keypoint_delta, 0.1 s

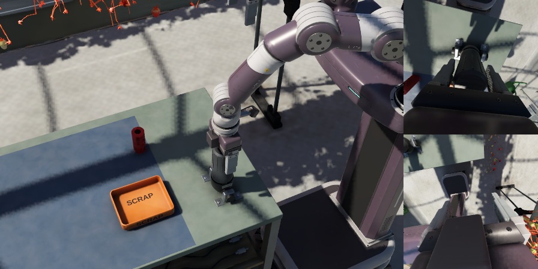R 113 923 1273, 0 100 0, -42 0 91, 94. L 63 1147 920, 1 100 0, 40 -1 -91, 70. Base. Camera 1278, 0 75 66, 100 0 0

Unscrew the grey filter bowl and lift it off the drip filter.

R500500500 L499500499460500494543499509
